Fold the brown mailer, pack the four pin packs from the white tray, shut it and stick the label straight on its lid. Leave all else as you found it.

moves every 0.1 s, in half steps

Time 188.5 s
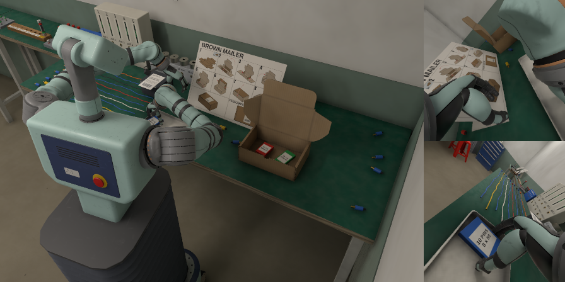C544 R426755549500600500430500571063t513501605i518577606m503576605e489716476 L453728566500600500402500521034t513484605i517437605m503438605e367681538

R499504498m500502500
Rm500503500
Rt500505500i500495500m500500501
Rt500510500i500490500m500500501
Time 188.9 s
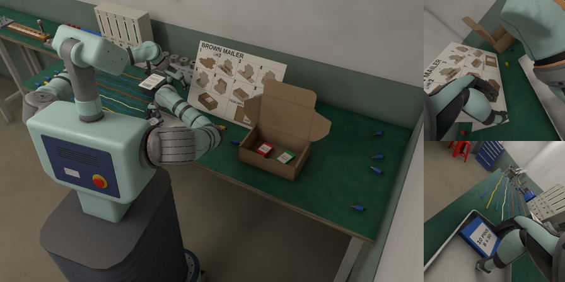C544 R426755549499600501430499571059t513504605i518575606m503575605e489716476 L453728566500600500402500521034t513484605i517437605m503438605e367681538

Rt500511500i500489500
Rt500511500i500503500m500501500
Rt500506500i500497500m500497500
Rt501517498i500487499m500492499
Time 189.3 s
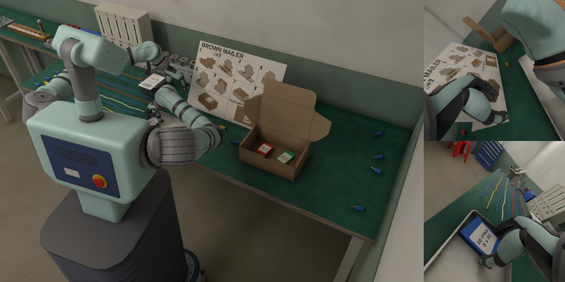C544 R426755549499600501430499571051t512510605i518573606m503574605e489716476 L453728566500600500402500521034t513484605i517437605m503438605e367681538

Rt502527494i499476497m500488498
Rt503529493i499477496
Rt503531491i499475495m501487498
hold
hold
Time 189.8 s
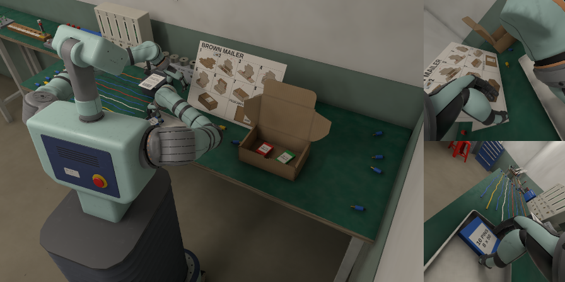C544 R426755549499600501430499571048t513510604i518570605m503571605e489716476 L453728566500600500402500521034t513484605i517437605m503438605e367681538

Ri500477496
hold
R500496497
R503486497
R506476498
R506472498
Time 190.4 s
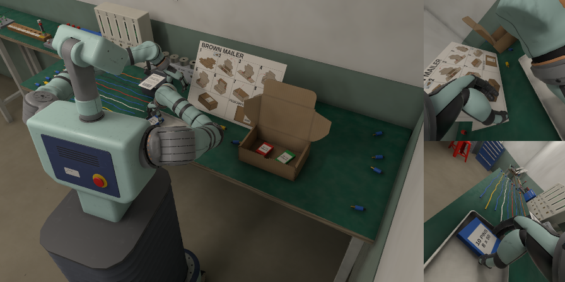C544 R426754549500600501430500571048t513510604i519570605m504571605e490715476 L453728566500600500402500521034t513484605i517437605m503438605e367681538

R507472496
R507472496
R506478498
R503488497
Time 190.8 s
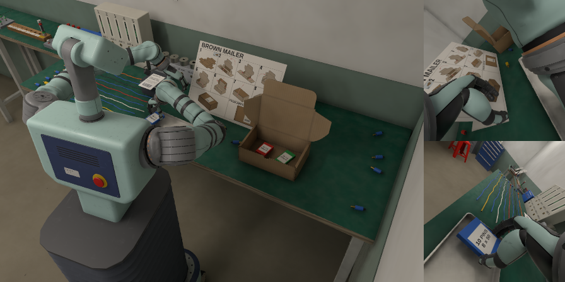C544 R428749549500600501430500571048t513510604i519570605m504571605e492713477 L453728566500600500402500521034t513484605i517437605m503438605e367681538

hold
hold
R521460490
R544426480
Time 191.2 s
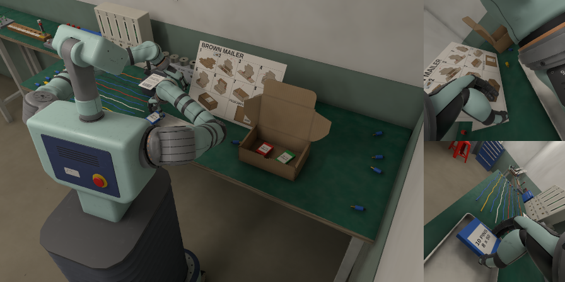C544 R430745548500600501430500571048t513510604i519570605m504571605e494712477 L452728566500600500402500521034t513484605i517437605m503438605e367681538

R562424470498500501500
R575436464
R582442463498502501500
R583446462
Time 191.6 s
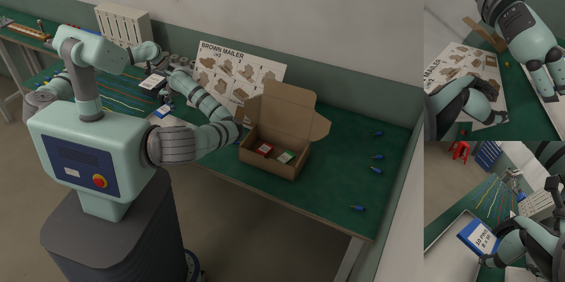C544 R445731541499600501430499572048t513510604i519570605m504571605e509706472 L453728566500600500402500521034t513484605i517437605m503438605e367681538

R584450459499504498500
R584452459499504498500
R584454459e556476451
R585458458497502500500
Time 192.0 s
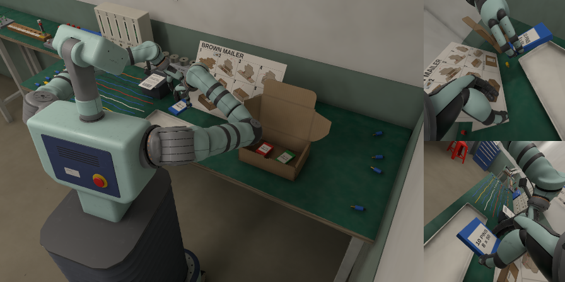C544 R463721532500600501432499573048t513510604i519570605m504571605e523701461 L453728566500600500402500521034t513484605i517437605m503438605e367681538

R588466455497504500500
R588472452t504532492m499489499
R589482449500504500500
R589494449e534492423
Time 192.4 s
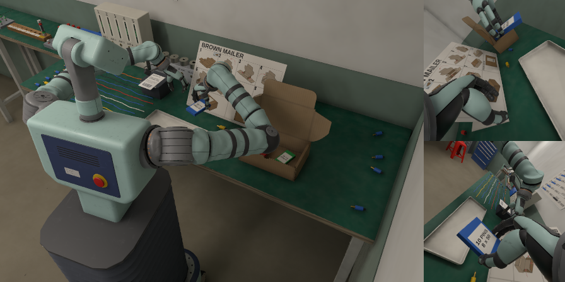C544 R483716522499600501434499575048t514510604i518570605m503571605e534695445 L453728566500600500402500521034t513484605i517437605m503438605e367681538

R589500449497504500500e526496424
R590504451
R591508452499504498500
R591508455
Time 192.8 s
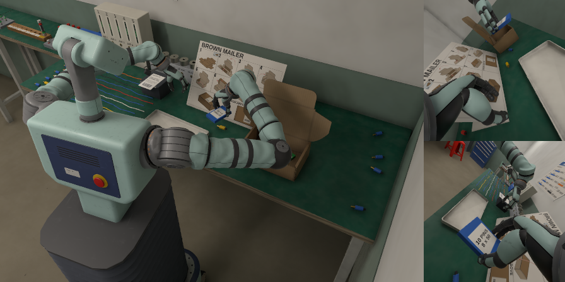C544 R503717511499600501436499577048t514510605i518570605m503570605e539693427 L453728566500600500402500521034t513484605i517437605m503438605e367681538

R591508455499502498500
R591508455499504498500t501533491m501490498
R591508455e500494452
R591508455499504498500e499498459
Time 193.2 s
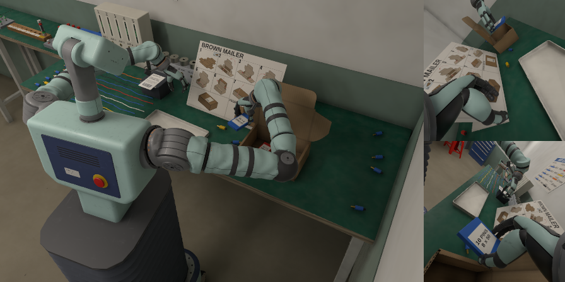C544 R523720502499600501437499578048t514510604i518570605m504571605e540691414 L453728566500600500402500521034t513484605i517437605m503438605e367681538

R592508457499504498500
R591510458499504498500
R591510458
R591512455499504498500
